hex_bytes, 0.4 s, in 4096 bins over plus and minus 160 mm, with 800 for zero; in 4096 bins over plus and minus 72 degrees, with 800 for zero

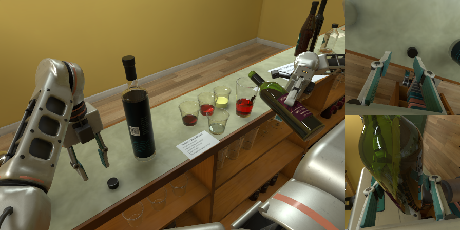R 341 430 600, -58 21 -79, -6 95 29, 72. L -241 463 415, 1 100 -1, 74 0 68, 52. Camera 568, -3 59 81, 100 5 0

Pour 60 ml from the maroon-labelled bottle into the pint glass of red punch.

80A7907EA8327F985491E804802800800800800A40
